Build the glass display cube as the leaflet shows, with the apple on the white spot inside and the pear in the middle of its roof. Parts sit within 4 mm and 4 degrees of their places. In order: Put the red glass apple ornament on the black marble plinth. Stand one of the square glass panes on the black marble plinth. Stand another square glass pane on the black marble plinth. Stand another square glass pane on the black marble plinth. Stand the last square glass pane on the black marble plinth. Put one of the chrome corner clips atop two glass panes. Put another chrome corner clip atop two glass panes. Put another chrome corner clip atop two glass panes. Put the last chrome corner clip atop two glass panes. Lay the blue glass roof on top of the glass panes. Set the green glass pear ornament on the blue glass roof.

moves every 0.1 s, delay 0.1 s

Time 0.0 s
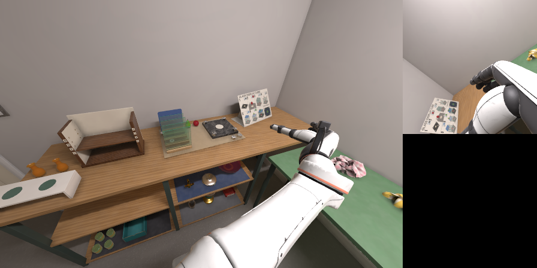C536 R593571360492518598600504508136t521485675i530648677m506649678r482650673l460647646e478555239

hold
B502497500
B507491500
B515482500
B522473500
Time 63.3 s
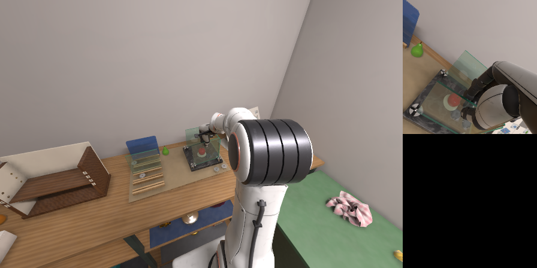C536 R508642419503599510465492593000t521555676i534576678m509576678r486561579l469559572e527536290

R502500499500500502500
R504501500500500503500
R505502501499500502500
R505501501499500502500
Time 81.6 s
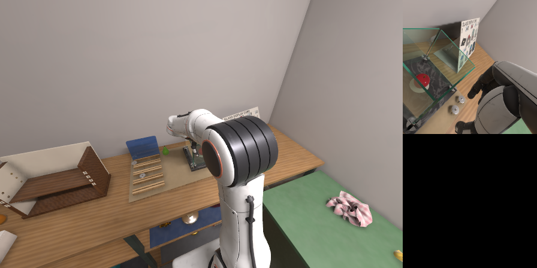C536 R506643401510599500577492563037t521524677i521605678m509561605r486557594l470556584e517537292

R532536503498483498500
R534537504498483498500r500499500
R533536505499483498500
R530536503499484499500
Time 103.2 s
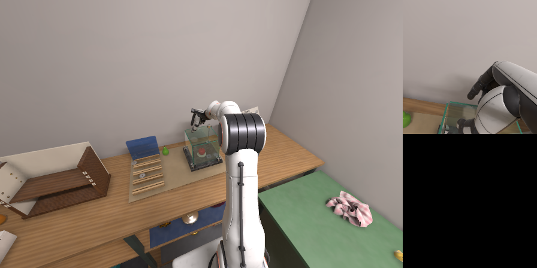C536 R484631452460591509485484598030t521531677i521602679m509562605r486557594l469555585e525547316

R464500474503482497500
R465500475502483497500
R464501475502482497500
R465505476503482497500
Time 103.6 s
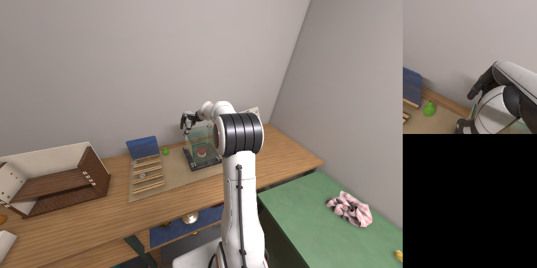C536 R468631441464593503460481589030t521531677i521602679m509562605r486557594l470555585e522546314

R466510476503482497500
R467516477502482497500
R468520478502483497500
R469522478503483497500
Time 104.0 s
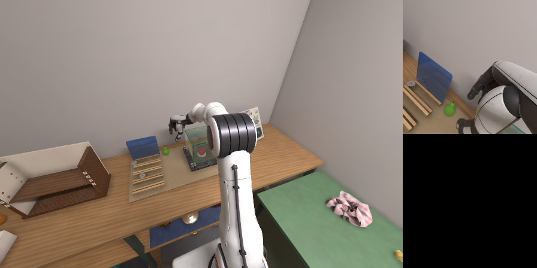C536 R454635431469595499436480574030t521531677i521602679m509562605r486557594l470555585e518547315

R470522478503483497500
R469522478503483496500
R469521478503483496500
R469521478502483497500
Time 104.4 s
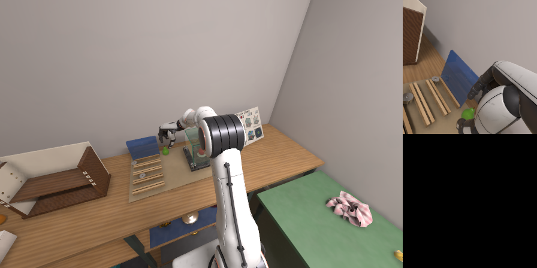C536 R440645421476597496418482554030t521531677i521602679m509562605r486557594l470555585e513550318

R469522477502483497500
R469522478503483497500
R469522477503483496500
R469521478503483496500
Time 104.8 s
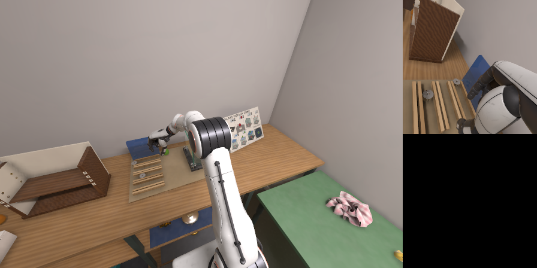C536 R427655412483598495406485530030t521531677i521602679m509562605r486557594l470555585e506554322

R470521478503483497500
R470522477503483497500
R470522477503483497500
R471521479503484497500
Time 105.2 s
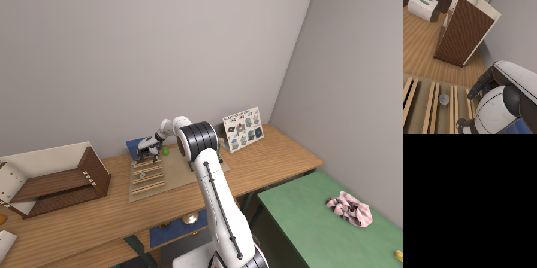C536 R413665402491600497400491504030t521531677i521602679m509562605r486557594l470555585e498561326

R475521482502486497500
R484520488502491499500
R493518493501496500500
R499511497
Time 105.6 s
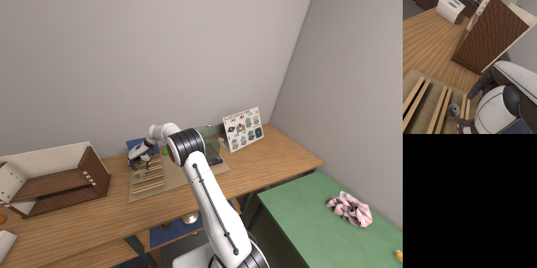C536 R403675395496600499402496483030t521531677i521602679m509562605r486557594l470555585e490568328

R500504499500500501500
R501500499
R501499499500500500500
hold
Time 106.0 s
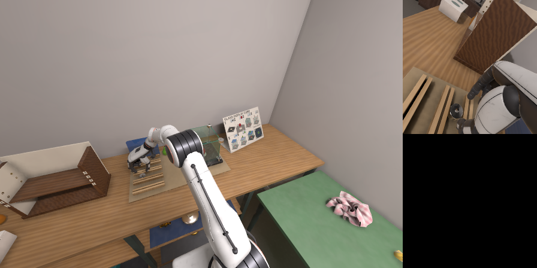C536 R402679394496600499402496482030t521531677i521602679m509562605r486557594l470555585e488570329

hold
R502499500
hold
R502499500
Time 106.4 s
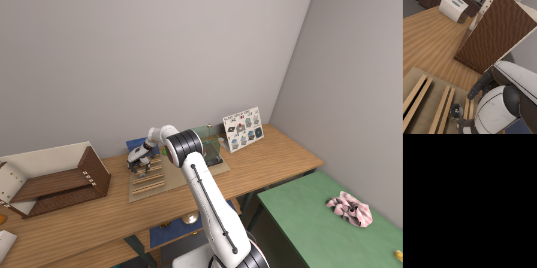C536 R402679394496600499402496482030t521531677i521602679m509562605r486557594l470555585e488570329

R503499500
hold
hold
hold
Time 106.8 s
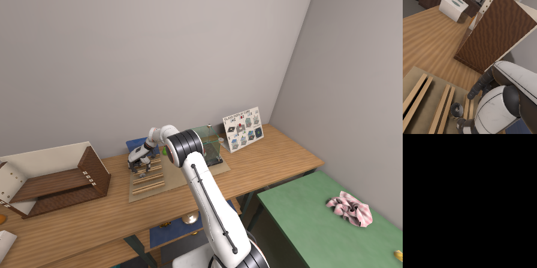C536 R402679394496600499402496482030t521531677i521602679m509562605r486557594l470555585e488570329

R501503497503495501500
R501508494507490502500
R501514492509487503500
R501516493509488503500
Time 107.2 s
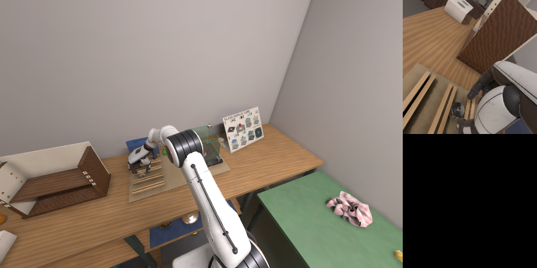C536 R402681393495600504403496475030t521531677i521602679m509562605r486557594l470555585e488570328

R501519495505492502500
R501518498
R501511499
hold
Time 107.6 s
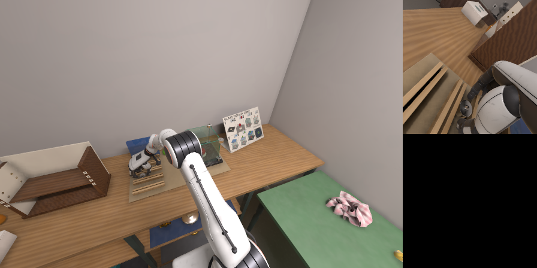C536 R402689392491599511407496463030t521531677i521602679m509562605r486557594l470555585e487572329

R502502499500500500500
hold
R501502499499501501500
R500502500496506500500
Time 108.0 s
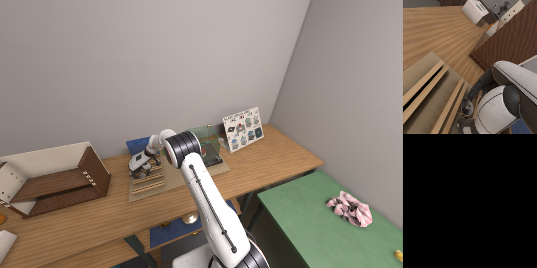C536 R402689392492599512407497463029t521532677i521602679m509562605r486557594l470555585e487572329

R500502501492511499500
R501502501491512498500
R501502500491511498500t503499500
R501502499494507499500t505499500
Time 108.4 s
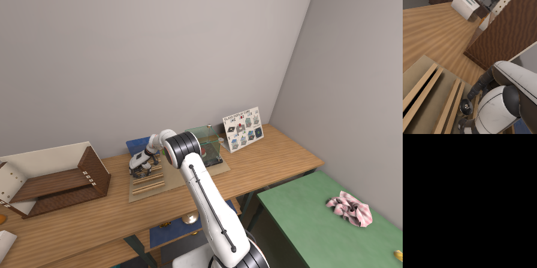C536 R402689393495600504403496475029t518531677i521602679m509562605r486557594l470555585e487573330

hold
Rt506499500
R502502497500501501500t506499500
Rt506499501
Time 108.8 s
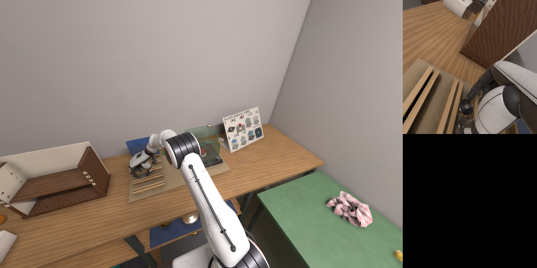C536 R402689393497600500402497481029t519531676i521602679m509562605r486557594l470555585e486574331

Rt506499501
Rt504500501i500495500
R501502498t501504500i500493499
Ri500493499
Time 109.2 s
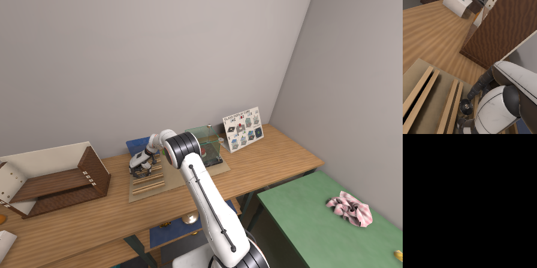C536 R402689393497600500402497481029t521531676i521602679m509562605r486557594l470555585e486573330

Rt501505500i500493499
R501502498t501505500
Rt501505500i500496500
Rt501506500i500496500
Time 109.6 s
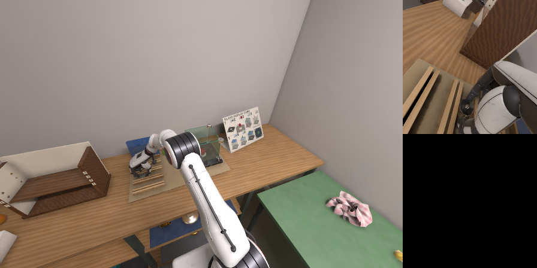C536 R402689393497600500402497481025t520532677i522594678m509562605r486557594l470555585e486573331

Rt501507500
Ri500501500
Rt501508499
Rt501509499
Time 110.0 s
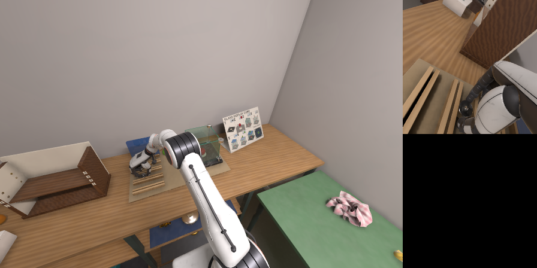C536 R402689393497600500402497481022t520533677i522591678m509562605r486557594l470555585e486573331

Rt501509499
hold
Rt501509499
Rt501506499i500498500
Rt501511498i500493499m500500497r500501497l501501497
Rt502515496i501488497m500499495r500500496l501501496
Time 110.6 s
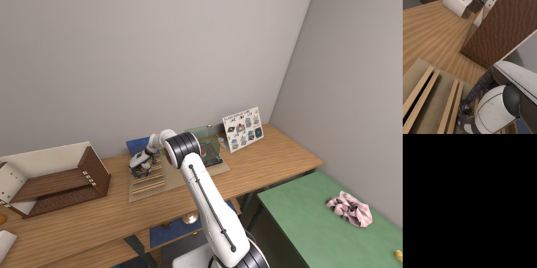C536 R402689393497600500402497482019t520537677i522593678m509562605r486557594l470555585e486573331

Rr500500496
R500502498499499501500t502516496i502489497m500500495r500500496l501501496
R500502498499493501500m500500495r500500496
R500502498499486501500r500500496l501501497
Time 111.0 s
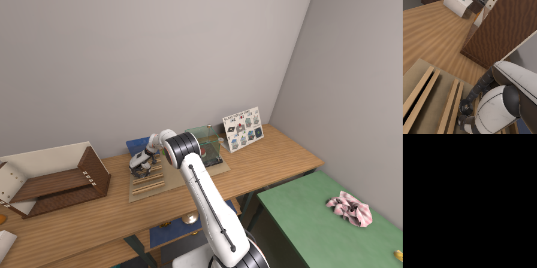C536 R402689393497600500402497481017t521537677i522590678m509561600r486557589l470557580e486574331

R501502499499482501500t501516497i501489497m500500496r500501496l500501497
R502502499499481501500m500500496r500501496l500501497
R502502499499481501500
R502502500499483500500t499513497m500500496r499501496l500501497
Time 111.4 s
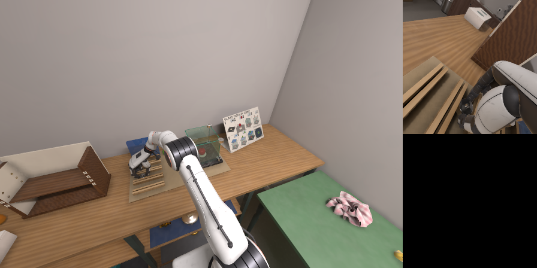C536 R402689392497600499411496454016t523540677i521592678m509562594r486558584l470558576e484581335

R502502500499490500500
R503502499500496500500t497511497m500501497r499502498l500501497
R503502499
Ri502486496m500502498r500502499l500500499
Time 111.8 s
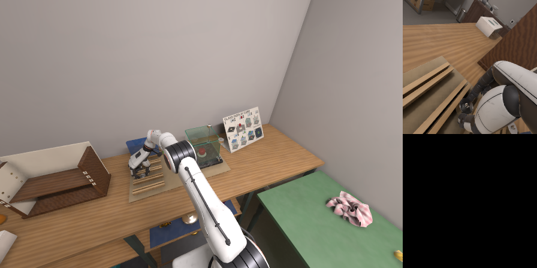C536 R402689392497600498417496444016t522541676i521593678m509562590r486559580l469559573e483587337

Rt498509498i502489497m500501499
Rt500503499i501496499m500500501r500500499
R502503500t500499500i500501500m500499501r500499500
Rt500498500i500501500
R502502499t500497500i500501500
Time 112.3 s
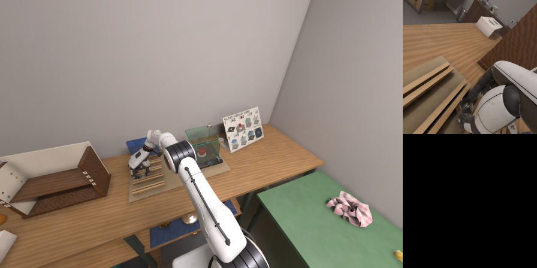C536 R401689392497600498417496444017t523540676i521595678m509563590r486560580l469559572e482588337

Rt499496501i500501500
R502501499499501501500t499492501i500505500m500499503r500499502l501499502
R503501499499507501500t499488501i500508500m500499508r500496504l500499504
R503502500500515500500t498487501i500506500m500500509r500498508l500498504
R503502499500518500500t499486501i500502500m499500509l501498508
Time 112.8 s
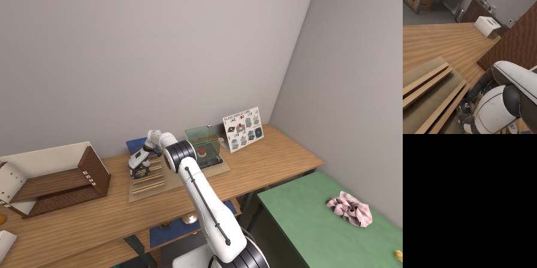C536 R401689392497600498417496445020t522539676i521599678m510562592r486559581l469559573e483586337

R503501499500519500500t499488501m499500507r500500505l501499505
R503502499500518501500t501489501m500499505r500500503l500500504
R503502499500516501500m500500503r500500503l500500502
R503502498500510501500t503493501m500501502r500500503l500500502
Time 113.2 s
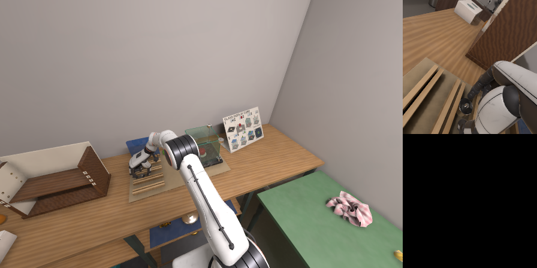C536 R401689393497600499404496472031t518529676i521603678m509561603r486556589l469557581e486577333

R503502498500505501500t504494501r500500503l501500502
Rt505496501r500500503l501500502
R502502498500501500500t506496501
Rt505499501l501499501
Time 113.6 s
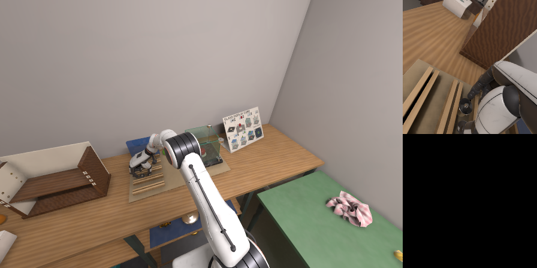C536 R401689393496600499402496481034t518527676i521603678m509562605r486557593l469557583e486574331

Rt503502500i500497499
Rt503508499i501492498m500500498r500501497l500500498
R502502498t503514498i502486497m500500495r500500496l500500496
Rt503521496i502482496r500500496l501500496
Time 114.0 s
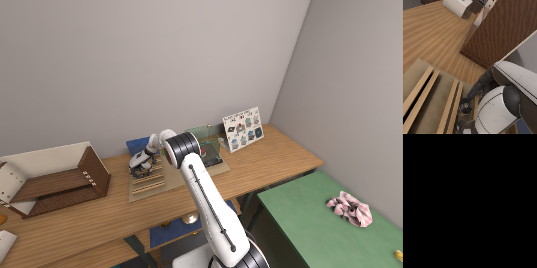C536 R402689393497600500402497481032t519528676i522600677m509562605r486557593l470556584e486573331

Ri502485497m500500495r500500496l501501496
Rt502515497i501488498m500500496r500500496l501501496
Rt502515497m500500496r500500496
R501499499500500500500t502516497i501487497m500500496r500501496l500501497
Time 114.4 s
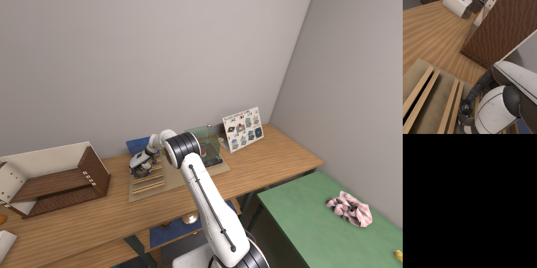C536 R402689393497600500402497481018t521537675i523590676m509562598r486557588l470557579e486574331

Rt502518497i501486497m500500496r499501496l500501497
Ri502485496m500500496r499501496l500501497
Rt502518496m500501496r499501497l500501497
hold
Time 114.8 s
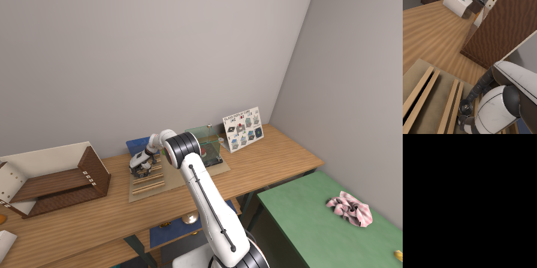C536 R402689393497600500402497481017t521537676i522590677m509562593r486557583l470558575e486573331

Rm500502498r500502498l500501498
hold
hold
R501496499m500500499r499502499
R501490499
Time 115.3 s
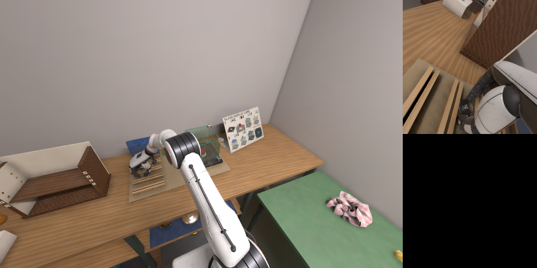C536 R402689393497600500402497481018t521538676i522590677m509564590r486559580l469559572e486573331

R501482499t501513497i501488497
R502477499t501511497i501490497r500501499
R510474501500501500500t501506499i501495499
R522471504500503500500t501508498i501492498
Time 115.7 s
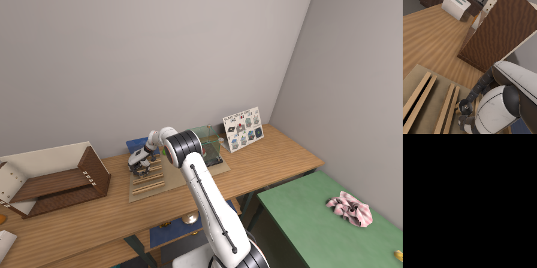C536 R402682392497600500402497481018t521538676i522591677m509564589r485561579l469559572e488570329

R534471507500505500500t501510498i502490497
R541472508499506500500t501513497i502488496
R545473509499507500500t501515497i502486496
R546474510499507499500t501517496i502484496
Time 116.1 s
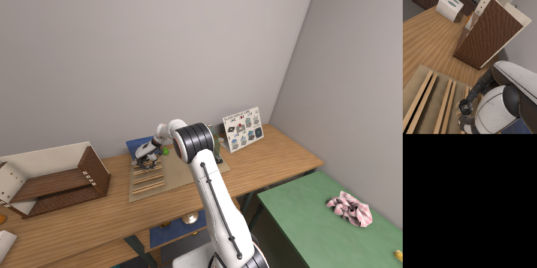C536 R417670396496600500401496489018t521537676i523590677m509564589r486561579l469559572e496561325

R548474510499507499500
R548474509499506499500t501518496i502482495
R547474509500506499500
R545474509500507499500
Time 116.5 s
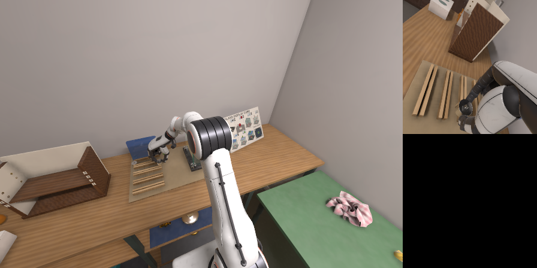C536 R437659400496600501400496499017t521538676i522590677m509564589r486561579l469559572e507552319

R545474509499507499500
R546475509499506498500
R547475510499506498500
R547474509499507499500
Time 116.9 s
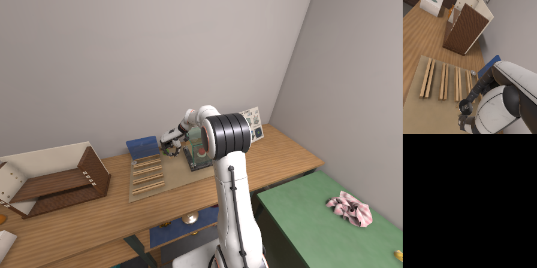C536 R456648404496600501401496510017t520538676i522590677m509564589r486561579l469559572e516546314

R546474509499507499500
R545474509500506499500
R545475509500506499500
R542479508499506499500
